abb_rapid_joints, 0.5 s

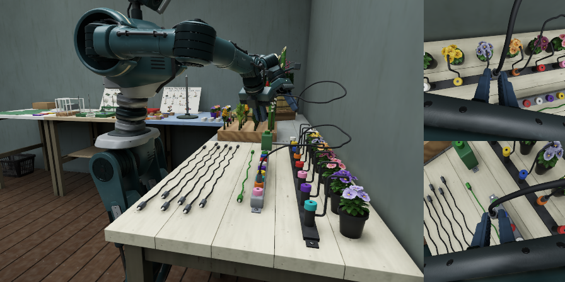R joints 85 21 -95 97 81 -50 8, 470 74 195, 17 54 -83, 94 -33 -2, 14. L joints 93 45 -100 97 70 -53 40, 593 169 224, 53 -20 -82, -35 -94 1, 14. Torso joints 493. Base. Camera 527 -896 322, -24 95 -22, 97 24 0
T_ROB_R: MoveAbsJ [85.1,21.3,-95.2,97.3,81.2,-49.5,7.6], vmax, fine, tool0;
T_ROB_R: g_MoveTo 14.3;
T_ROB_L: MoveAbsJ [92.9,44.8,-99.8,97.1,69.5,-53.3,40.2], vmax, fine, tool0;
T_ROB_L: g_MoveTo 14.3;
Set_torso [493.2];
Set_base [0.0,0.0,0.0];

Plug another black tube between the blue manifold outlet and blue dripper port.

T_ROB_R: MoveAbsJ [73.5,18.2,-99.1,87.2,74.1,-39.6,2.2], vmax, fine, tool0;
T_ROB_R: g_MoveTo 0.3;
T_ROB_L: MoveAbsJ [79.9,41.1,-102.7,89.8,55.9,-41.6,47.0], vmax, fine, tool0;
T_ROB_L: g_MoveTo 0.3;
Set_torso [495.3];
